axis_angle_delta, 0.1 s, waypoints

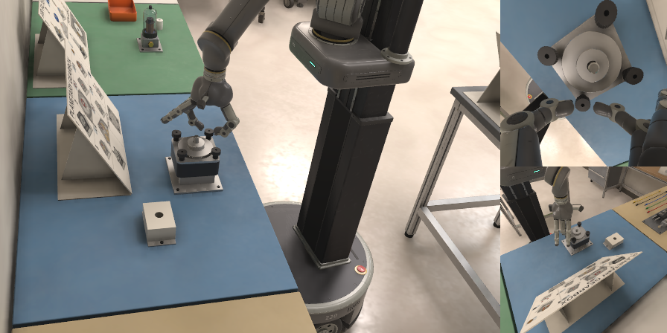R 447 65 119, 0 0 -100, 74 -67 0, 30, tips 0 -28 158, 30 125 157, 0 26 160, -30 121 160. Base. Camera 961 1364 1044, -37 -72 -59, -92 37 12

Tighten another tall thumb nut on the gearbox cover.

position: 0.0 0.0 0.0; rotation: -0.01 0.00 -1.00 1.2; gripper: 2.1; thumb: 0.0 0.4 0.0; index: 0.0 0.0 0.0; middle: 0.0 -0.5 0.0; ring: 0.0 0.4 -0.4
base: 0.0 0.0 0.0
